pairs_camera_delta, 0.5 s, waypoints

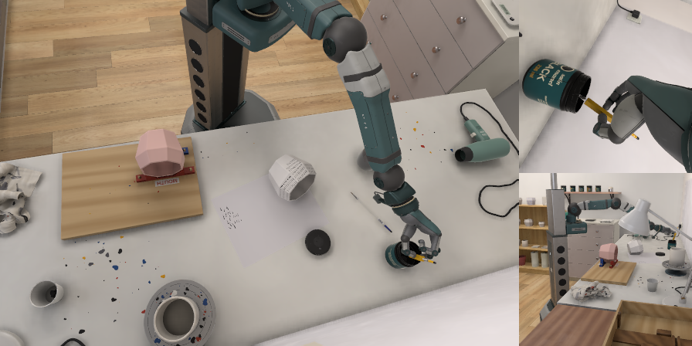R 421 230 797, -14 99 -1, 99 14 -5, 3, tips 18 31 106, 19 55 108, 6 42 69. Base. Camera 891, 12 -39 -91

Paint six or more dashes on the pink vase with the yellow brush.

position x=-2 y=-8 z=-34 rotation rx=+0.0 ry=+0.2 rz=+0.5 grip=-2 thumb thumb_x=+0 thumb_y=+1 thumb_z=-1 index index_x=+0 index_y=-2 index_z=-1 middle middle_x=+0 middle_y=+0 middle_z=+0 | base forward=+0 left=+0 turn_left=+0.0
